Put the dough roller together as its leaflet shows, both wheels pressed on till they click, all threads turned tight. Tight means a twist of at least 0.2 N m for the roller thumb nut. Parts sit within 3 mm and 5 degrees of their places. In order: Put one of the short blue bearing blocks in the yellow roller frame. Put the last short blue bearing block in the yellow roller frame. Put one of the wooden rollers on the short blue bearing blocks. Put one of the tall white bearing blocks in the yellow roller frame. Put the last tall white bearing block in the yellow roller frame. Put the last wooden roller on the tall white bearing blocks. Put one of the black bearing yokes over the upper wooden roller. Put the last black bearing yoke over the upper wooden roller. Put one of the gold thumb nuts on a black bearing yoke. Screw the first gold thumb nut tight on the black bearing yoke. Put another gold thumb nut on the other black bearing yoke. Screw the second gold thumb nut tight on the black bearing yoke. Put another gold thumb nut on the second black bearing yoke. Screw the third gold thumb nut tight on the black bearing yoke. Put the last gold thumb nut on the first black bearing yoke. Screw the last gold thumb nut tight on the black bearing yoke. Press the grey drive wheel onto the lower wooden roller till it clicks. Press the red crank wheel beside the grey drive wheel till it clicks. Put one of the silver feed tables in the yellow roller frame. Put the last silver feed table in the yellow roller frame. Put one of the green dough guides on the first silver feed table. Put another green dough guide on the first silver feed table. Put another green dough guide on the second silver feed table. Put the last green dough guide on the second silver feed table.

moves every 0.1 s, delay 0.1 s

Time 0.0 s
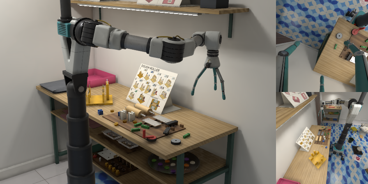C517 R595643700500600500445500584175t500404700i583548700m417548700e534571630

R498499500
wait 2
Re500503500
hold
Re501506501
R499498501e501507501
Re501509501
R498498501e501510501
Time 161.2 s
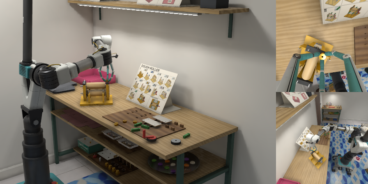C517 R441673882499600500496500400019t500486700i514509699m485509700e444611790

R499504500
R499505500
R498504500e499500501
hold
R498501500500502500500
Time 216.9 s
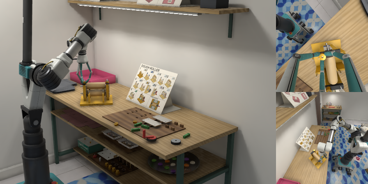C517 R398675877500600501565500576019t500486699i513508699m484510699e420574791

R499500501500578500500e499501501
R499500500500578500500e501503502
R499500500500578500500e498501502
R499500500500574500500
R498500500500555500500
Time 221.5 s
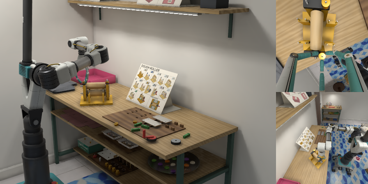C517 R398675877500600500465500406030t500479699i518511699m481511699e438608794

R499500500500503500500t500505500i497498500m504498500
R499500500500504500500
R499500500500505500500t500505500i497498501m504498500
R499500500500509500500t500499500i497498501m504498500e499496500
R499500500500516500500t500499500i496498500m500499500
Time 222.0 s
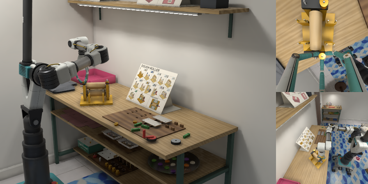C517 R399675877499600500460500408023t500483700i516509700m485509700e438608794

R499500500500534499500t500506498i494497498m506496498
R499501500500552499500t500513496i487493495m513492495e498491499
R498501500500565500500i487493494m514492494
R498500500500572500500
R498500499500575500500i486495495m512492495e497487498
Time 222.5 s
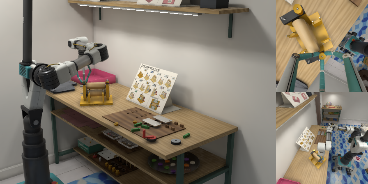C517 R399675877500600500417500444020t500484699i515507699m487509699e438605794

R498500500500576500500t500512496i485495495m513491495
R498499499500576500500t500513496i483494494m514489494
R498500500500576500500t500515495i481493493m516489493
R498500500500576500500i481492493m517488493e493482498
R498500500500576500500t500514496i483493494m516490494
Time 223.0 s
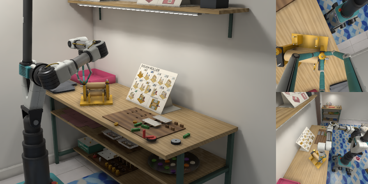C517 R399675877500600500409500542019t500484699i514508699m486508699e437600793

R498500500500576500500t500515495i481492493m518489493e490478499
R498500500500576500500
R498499501500576500500
R498499501500577500500e490482499
R498500501500577500500
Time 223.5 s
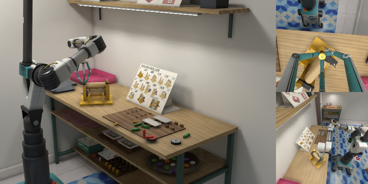C517 R399675877500600500489500599019t500484699i514508699m486509699e433592793

R498500501501576500500e486478500
R498500501501576500500
R499500501500576500500
R499500500500576500500e482478500
R499500500500576500500
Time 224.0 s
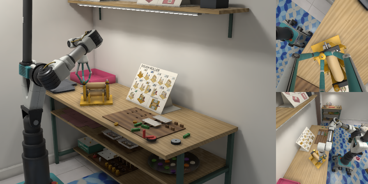C517 R398675877500600500580500560019t500484699i514507699m486509699e428584792

R499500500500576499500
R499500500500577500500e476478501
R499500500500577500500t500512497i483495495m515489494
R499500500500573500500t500511497i485496495m513490494
R499500500500553499500e479486502
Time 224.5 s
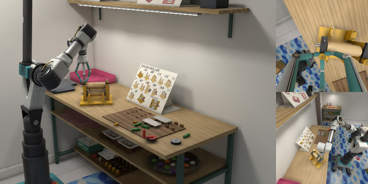C517 R398675877499600500592500462019t500485699i514508699m486509699e419575792

R499500500500531499500t500510497i486496495m513491495
Ri485495495m514491495
Ri486495495m513492495
hold
hold
